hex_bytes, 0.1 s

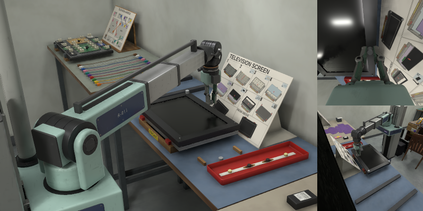R 180 714 1653, 0 100 0, 90 0 43, 17. Base. Camera 1632, -3 40 92, 100 6 0

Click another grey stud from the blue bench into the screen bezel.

6D3810800800800800FFF800800800
